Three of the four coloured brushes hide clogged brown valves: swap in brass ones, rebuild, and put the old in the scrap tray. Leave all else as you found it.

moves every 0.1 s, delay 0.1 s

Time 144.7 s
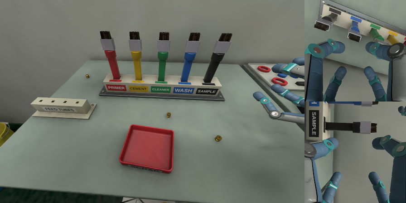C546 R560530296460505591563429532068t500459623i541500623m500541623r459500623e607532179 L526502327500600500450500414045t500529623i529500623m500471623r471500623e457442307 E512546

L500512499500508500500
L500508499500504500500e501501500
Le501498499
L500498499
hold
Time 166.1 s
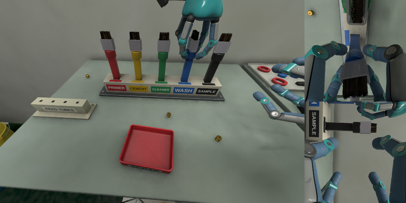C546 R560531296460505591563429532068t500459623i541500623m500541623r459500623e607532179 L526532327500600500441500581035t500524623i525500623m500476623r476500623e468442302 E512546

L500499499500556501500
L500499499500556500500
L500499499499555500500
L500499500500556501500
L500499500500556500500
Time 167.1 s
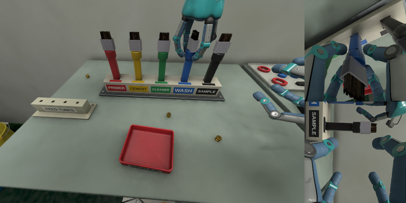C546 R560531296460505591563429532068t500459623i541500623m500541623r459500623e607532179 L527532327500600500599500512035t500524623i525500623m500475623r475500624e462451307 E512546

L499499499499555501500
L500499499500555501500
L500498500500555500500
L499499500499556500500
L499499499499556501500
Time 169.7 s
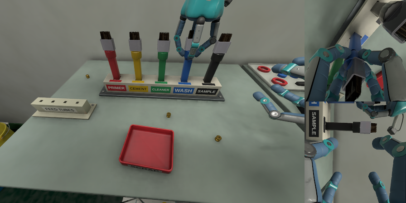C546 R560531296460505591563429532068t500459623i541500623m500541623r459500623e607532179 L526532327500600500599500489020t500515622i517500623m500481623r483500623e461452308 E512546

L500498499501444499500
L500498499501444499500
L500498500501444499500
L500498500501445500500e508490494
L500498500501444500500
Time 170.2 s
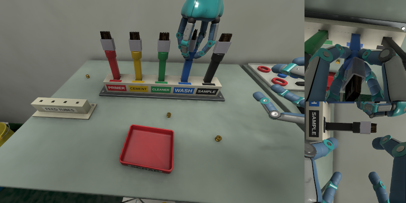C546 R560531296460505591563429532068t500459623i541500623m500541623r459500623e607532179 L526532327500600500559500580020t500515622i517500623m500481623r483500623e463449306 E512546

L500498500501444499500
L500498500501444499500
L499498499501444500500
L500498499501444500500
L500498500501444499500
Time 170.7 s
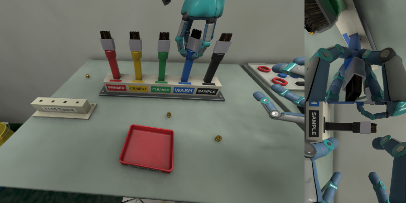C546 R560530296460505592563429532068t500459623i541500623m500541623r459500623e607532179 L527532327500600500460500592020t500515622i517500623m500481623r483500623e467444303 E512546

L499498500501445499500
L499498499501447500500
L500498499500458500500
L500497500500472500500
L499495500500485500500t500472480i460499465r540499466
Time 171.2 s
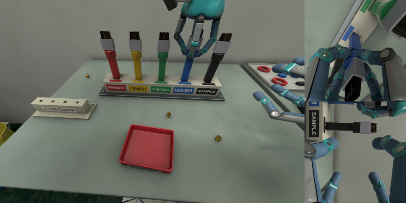C546 R560530296460505592563429532068t500459623i541500623m500541623r459500623e607532179 L527532327500600500402500520020t500515622i517500623m500481623r483500623e471439299 E512546

L500490499
L500484499
L500480499i460499465m500542462r540499465
L500479499i460499465r540499465
L500481499i460499465r540499466
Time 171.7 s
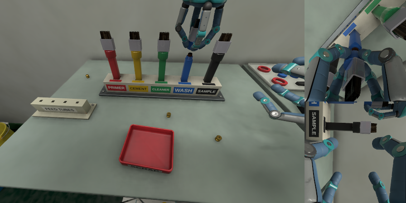C546 R560530296460505591563429532068t500459623i541500623m500541623r459500623e607532179 L527526327500600500400500507020t500515622i517500623m500481623r483500623e470435298 E512546

L500488499i460499465r540499466
Li460499465r540499466
Li460499465r540499466
Li460498465r540498466
Li460498465r540498466
Li460498465r540498466
Re507496502 Li460498465r540498466
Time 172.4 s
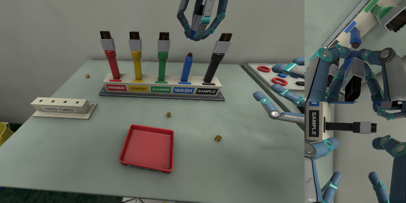C546 R560530296460505591563429532068t500459623i541500623m500541623r459500623e607532179 L527521327500600500400500507020t500515622i517500623m500481623r483500623e469433297 E512546

Li460498465r540498466
Re507496503 L499498499i460498465r540498466
R495501502 L492495494t500473481i460498465r540498466
R488504505 L484492488500501500500i460498465r540498466
R483507507 L477492482500507500500i460498465m500542461r540498466
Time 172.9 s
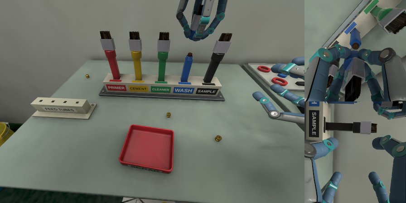C546 R560531296460505592563429532068t500459623i541500623m500541623r459500623e609531180 L525520326500600500400500507020t500515622i517500623m500481623r483500623e468431297 E512546

R480509509499501500500 L473495479500514500500i460498465r540498466
R477511511498502499500 L471497477500518500500i460498465r540498466
R475511511497503499500 L471499478500519501500i460498465r540498466
R475510512496504499500 L473505479500518501500i460498465r540498466
R474509513495506499500 L475511480499518500500i460498465r540498466
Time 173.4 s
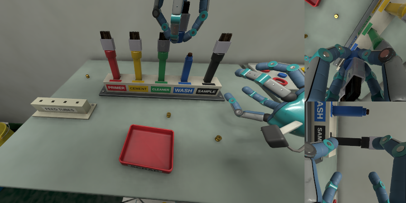C546 R549536301463508593564429531068t500459623i541500623m500541623r459500623e596540185 L511519315500600500405500532020t500515622i517500623m500481623r483500623e458420296 E512546

R474508514495506498500e454514511 L479519483499519500500i460498465r540498466e489503507
R475507514495506498500e455510511 L482525486500519500500i460498465r540498466e496509508
R478506515495507499500e455507511 L487530489500518501500i460498465r540498466
R480505514495506499500e456504511 L490532491500518501500i460498465r540498466
R482502512495505499500e461502511 L492533494500518500500i460498465r540497466
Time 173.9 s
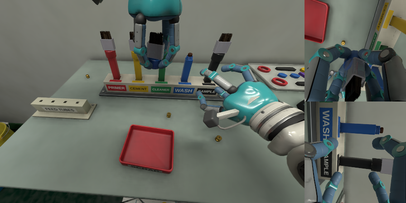C546 R536541310474517595566431530068t500459623i541500623m500541623r459500623e571547191 L501530306500600500422500562020t500515622i517500623m500481623r483500623e454421299 E512546

R485501511496505499500e467500510 L493533495500518500500i460498464r540497466
R488501510497504499500e477499510 L495533496500518500500i460498464m500542460r540497466
R491499509497503499500e484498510 L497533497500519500500i460497464r540497466
R494499508497503499500e487498509 L498534498500519500500i460497465r540497466
R495499508 L498533499500518500500i460497465r540497466
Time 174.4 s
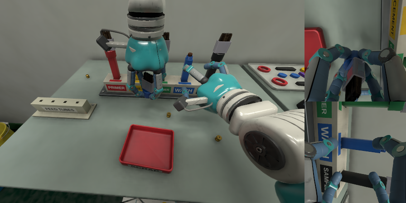C546 R529543316483524596567432529068t500459623i541500623m500541623r459500623e555547196 L497549304500600500448500585020t500515622i517500623m500481623r483500623e459433303 E512546

R496499505499502500500 L499528499500513500500i460497464r540497466
L500521500500509500500i460497464r540497466
R500498499500500500500 L500515499i460497464r540497466
L500510499i460497465r540497466e500512503
L500505500t500473482i460497465r540497466
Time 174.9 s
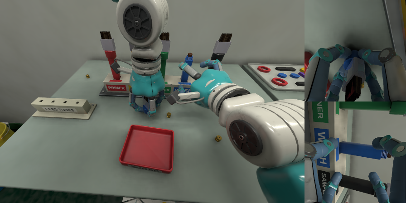C546 R528543318486526595567432529068t500459623i541500623m500541623r459500623e551546198 L497564303500600500468500595020t500515622i517500623m500481623r483500623e463445305 E512546

Li460497465r540497466
R500499499 Li460497464r540497466
Li460497464r540497466
Li460497464r540497466
Li460497464r540497466
R500498503500498500500t500505500i495500500m500495500r505500500 Lt500484491i474498484m500528482r526498485
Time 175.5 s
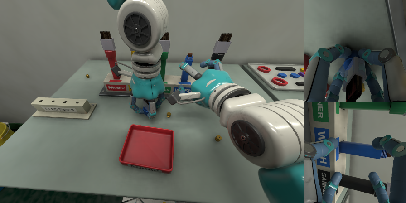C546 R528543318485526595567432529068t500459623i541500623m500541623r459500623e552547199 L497565303500600499468501595020t500515622i517500623m500482623r483500623e463447306 E512546

R500497509500494500500 Lt500498499i497500499m500503499r503500499
R501496514500491500500t500505500i495500500m500495500r505500500 Lt500501500i501500500m500499500r499500500
R500497516500491500500t500505500i495500500m500495500r505500500 L500500500t500502500i502500500m500498500r498500500
R498498514500493500500t500505500i495500500m500495500r505500500 Lt500503500i503500500m500497500r497500500
R497498510500494500500t500505500i495500500m500495500r505500500 Lt500507500i506500500m500494500r493500500
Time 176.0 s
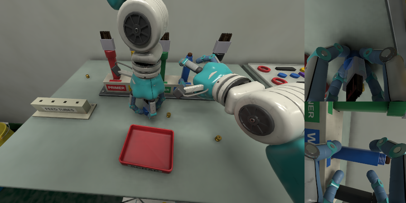C546 R527542324474526593563432537056t500466623i535500623m500535623r465500623e563548207 L497565303500600500468500595025t500518623i520500623m500479623r481500623e463447306 E512546

R497499506500496500500t500505500i495500500m500495500r505500500 L499494499t500510500i508500500m500491500r491500500
R499499503t500505500i495500500m500495500r505500500 L500483499t500507500i509500500m500491500r490500500
Rt500505500i495500500m500495500r505500500 L501471500500503500500i504500500m500496500r495500500
R500498499t500505500i495500500m500495500r505500500 L500463500500509500500i501500500m500500501r499500500
Rt500501500i495500500m500495500r505500500 L501459500500514500500i499500500m500502500
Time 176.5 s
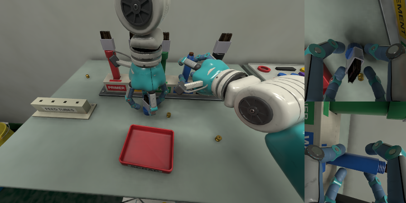C546 R526542327469526592561432540042t500473623i528500623m500528623r472500623e567547212 L497557304500600500471500596042t500527623i529500623m500471623r471500623e460442306 E512546

Ri495500500m500499500r505500500 L502458501500517500500
Rt500499500i495500500r505500500 L503458501500518501500r501500500
Ri495500500r505500500 L504458502500518501500
Ri494500500r506500500 L506459504499518500500
Ri499500500r506500500 L508460506499518500500
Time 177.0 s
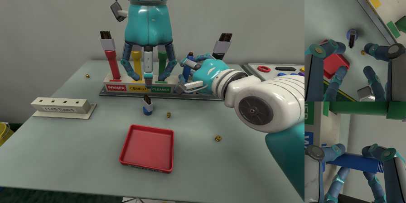C546 R526542326469526592561432540042t500472624i522500624m500527624r479500623e567547212 L499534305500600500503500600041t500527623i528500623m500473623r473500623e450429304 E512546

Rr503500499 L511461508500518500500
Rt500513495i482500491m500482493r516500492 L515463511500518500500
Rt500525488i466500478m500466481r531500479 L520468514500518500500
Rt500533479i457500464m500458468r541500464 L525477519500518500500
Rt500531480m500463472 L529487522500518500500
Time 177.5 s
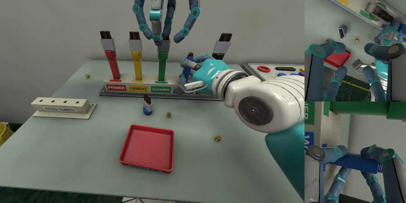C546 R526542326469526592561432540032t500475623i519500623m500521622r481500623e567547212 L507516311500600500536500593041t500527623i528500623m500473623r473500623e444425303 E512546

Rt500530481m500465474r541500463 L531497524500518500500
Rt500529482i460500465r540500464 L531506523500518500500
Ri460500466 L529515522500518500500
L524523518500517500500
L517529512500516500500
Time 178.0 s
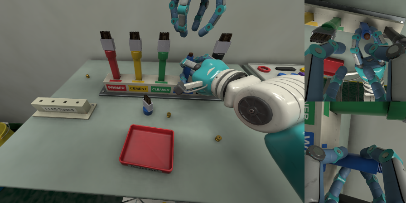C546 R526542326470526592561431540030t500476622i519500623m500520621r481500623e567547212 L523519324500600499565500576041t500527623i528500623m500473623r473500623e456437306 E512546

L509528507501512500500
L504522503
L501513501
L500506499500500500500
hold
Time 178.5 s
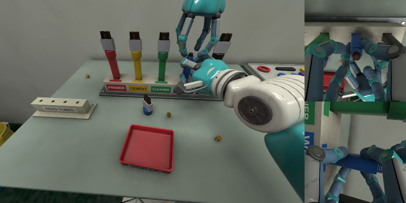C546 R526542326470526592561431540030t500476622i519500623m500520621r481500623e567547212 L526531327500600500575500567041t500527623i528500623m500473623r473500623e463449307 E512546

hold
R500499500t500528483i460499465m499465475r541499463 L501501500t500497500i497500500m500503500r503500500
R500500500t500525486i462499471m499469480r538499469 L502504501t500496500i495500500m500505500r505500500
Rt500523488i465499474m499472483r536499472 L501505500t500496500i495500500
Rt500522489i467498476m499474485r534498474 L500503500t500496500i495500500m500505500r505500500
Rt500520490i468498478m499475486r533498476 Lt500496500i495500500m500505500r505500500
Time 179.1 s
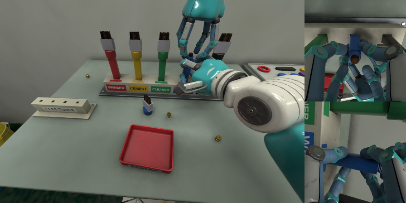C546 R526542326470526592561431540031t500476622i519500623m500520621r481500623e567547212 L527532327500600500575500566034t500523623i524500623m500476623r476500623e463451307 E512546

Rt500520491i469498479m499476487r532498477 Lt500496500i495500500m500505500r505500500
Rt500519492i469498480m499477488r531498479 Lt500496500i495500500m500505500r505500500
Ri470498480m499478488r530498479 Lt500496500i495500500m500505500r505500500
Ri470498481m499478489r530498480 Lt500496500i495500500m500505500r505500500
Rt500519492i470498481m499478489r529498480 Lt500496500i495500500m500505500r505500500
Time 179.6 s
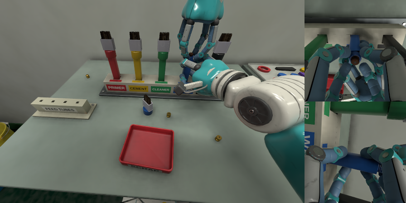C546 R526542326470526592561431540031t500476622i519500623m500521622r482500623e567547212 L527533327500600500575500566021t500518623i517500623m500483623r483500623e463451307 E512546

Ri471498481m499479489r529498480 Lt500496500i495500500m500505500r505500500
Rt500518491i471497481m499479489r529498480 Lt500496500i494500500m500506500r505500500
Ri471497481m499479489r529497480 Li499500499m500501499r501500499
Ri471497481m499479489r529497480 Lt500493496i488500493m500512493r512500493
Rt500518492i471497481m499479489r529497480 Lt500487492i478500486m500522486r522500486
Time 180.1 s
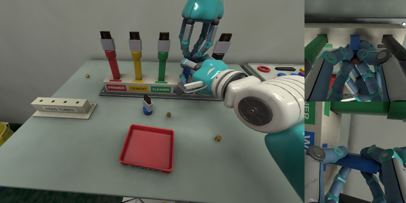C546 R526542326470526592561431540032t500476622i519500623m500521622r482500623e567547212 L527533327500600500575500566013t500513624i513500624m500487624r487500624e463451307 E512546

Ri471497481m499479489r529497480 Li481500488m500519488r519500488
Ri471497481m499479489r529497480 Lt500493496i486500492m500514492r514500492
Ri471497481m499479489r529497480 Lt500493496i485500491m500515491r515500491
Ri471497481m499479490r529497480 L500500500500502500500t500492495i484500490m500516490r516500490
Ri471497481m499479490r529497480 L500500500500510500500i482500489m500518489r517500489
Ri471497481m499479490r529497480 L500499500500520500500t500491494i481500488m500519488r518500488
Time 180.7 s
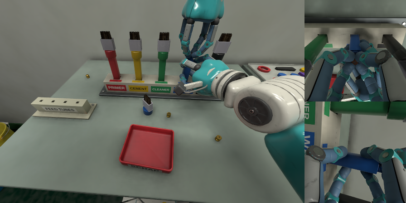C546 R526542326470526592561431540032t500476622i519500623m500521622r482500623e567547212 L527533327500600500575500566005t500509621i510500622m500490622r490500622e463451307 E512546

Ri471497481m499479490r529497480 L500498500500535500500t500490493i480500487m500520487r519500487
Ri471497481m499479490r529497480 L500497500500548500500t500489493i479500486m500520486r520500486
Ri471497481m499479490r529497480 L500497500499553500500t500488492i478500485m500521485r522500485
Ri471496481m499479490r529497480 L500496500499552500500t500487491i477500483m500522484r523500484
Ri471496481m499479490r529497480 L500496500500545500500t500486491i476500483m500524483r524500483
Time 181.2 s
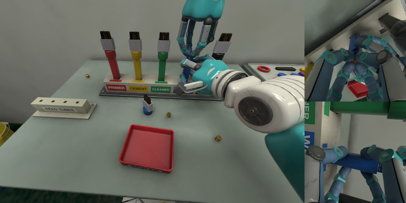C546 R526542326470526592561432540032t500476622i519500623m500521622r482500623e567547212 L527532327500600500600500503006t500510621i510500622m500490622r490500622e462453308 E512546

Ri471496481m499479490r529496480 L500496499500532500500t500485490i475500481m500524482r525500482
Ri471496481m499480490r529496480 L500496499500501500500i475500481m500525481e502496499
Ri471496481m499480490r529496480 L500496500500470500500t500484489i474500480m500526480r526500480
Ri471496481m499480490r529496480 L500495499500454500500
Ri471496481m499480490r529496480 L500496499501450500500
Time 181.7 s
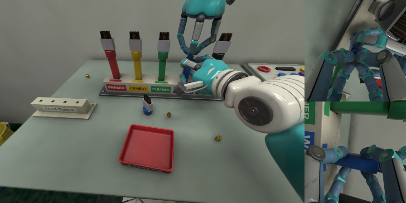C546 R526542326470526592561431540032t500476622i519500623m500521622r482500623e567547212 L527531327500600500598500479005t500510621i510500621m500491621r491500621e461453308 E512546

Ri471496481m499480490r529496480 L500497500501451500500
Ri471496480m499480490r529496479 L500497500501454499500
Ri470496480m499480490r529496479 L500495500500465499500
Ri470496480m499480490r529496479 L500492500500477500500
Ri470496480m499480490r529496479 L499488500500488500500
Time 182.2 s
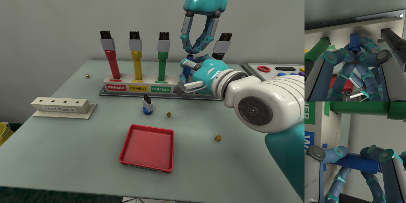C546 R526542326470526592561431540032t500476622i519500623m500521622r482500623e567547212 L527529327500600500581500558005t500509621i510500621m500491621r491500621e462449307 E512546

Ri470496481m499480491r529496480 L500486499500496500500
Ri470496481m499480491r529496480 L500490499
Ri470496480m499480490r529496479 L500496500
Ri470496480m499480490r529496479
Ri470496480m499480490r529496479
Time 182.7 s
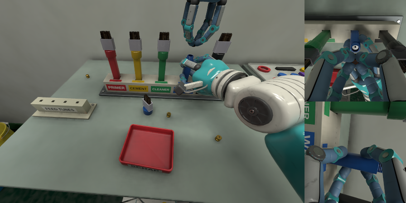C546 R526542326470526592561431540032t500476622i519500623m500521622r482500623e567547212 L527525327500600500575500566005t500509621i510500621m500491621r491500621e462446306 E512546

Ri470496480m499481491r529496480
Ri470496480m499481491r529496480
Rt500509497i484498492m499490496r516498492 L498499496t500486491i477500484m500524483r523500483
Rt500499500i499500500m500499500r501500500 L494499491t500488493i479500487m500522486r521500486
R502499494t500499500i501500500m500501500r498500500 L490499486t500489494i481500488m500520487r519500488
R506497484t500498500i502500500m500502500r497500500 L487499481t500490494i482500489m500519488r518500489e488484500
R513493471500498500500t500497500i502500499m500503500r495500500 L485499477500501500500t500490494i483500489m500518488r517500489
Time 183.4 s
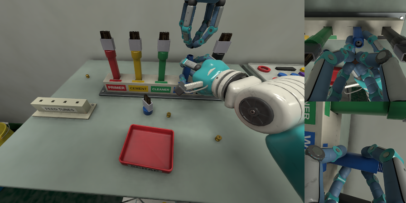C546 R526542325470526592561432540035t500474622i522500624m500523623r482500623e567547211 L525525323500600500575500566006t500510621i510500622m500490622r490500621e460444307 E512546

R522491460500496500500t500493500i508500498m500507500r489500500 L484498473i483500490m500517490r517500490
R530492458501495500500t500496500i509500499m500507500r489500500 L481500469500501500500t500491495i484500490
R536494462501495500500 L476502464500502500500m500516490r516500490
R541495465500496501500i504500500m500504500 L472505459500502500500i485500491
R544497467500497501500t500500501i501500500m500502501 L473507458500502500500
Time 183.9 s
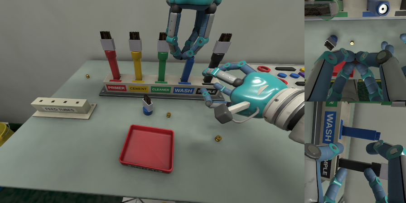C546 R539539307463526589558431544047t500469622i531500623m500529622r470500623e586545194 L515526308500600500576500564006t500510621i510500622m500490622r490500622e452435306 E512546

R545498469 L473511458500503501500
R544498471 L474515460
R538498475 L475522463499502500500e509497496
R529499481 L478529466499502500500e516505497
R517499488 L483534474500502500500e520516500
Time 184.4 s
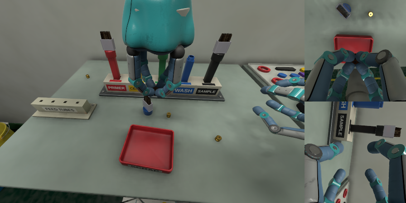C546 R562539291460526588557432546049t500469623i532500623m500532623r469500623e611529177 L500534286500600500579500561006t500510621i510500622m500490622r490500622e451429304 E512546

R507499495 L488539482500502500500t500492495
L492536489500502500500
L496529495
L499517498r515500491
L500507499
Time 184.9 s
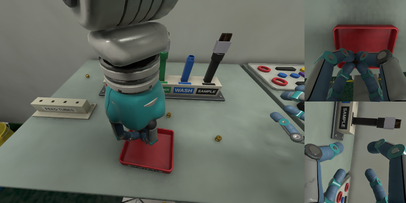C546 R566539288461526588557432546049t500469623i532500623m500532623r469500623e615524173 L494552277500600500581500559006t500510621i510500622m500490622r490500622e460441305 E512546

hold
hold
hold
L500506499
L499513498500501500500
L499516498e506515501
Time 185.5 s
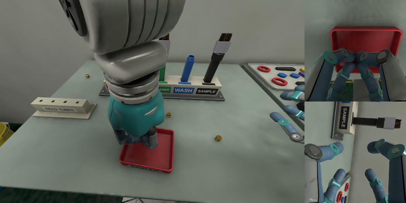C546 R566539288461526588557432546049t500469623i532500623m500532623r469500623e615524173 L495556277500600500581500559006t500510621i510500622m500490622r490500622e461445306 E512546

L500515498e507513500
L500512498
L500507498
L499503499
Li486501492r515501491
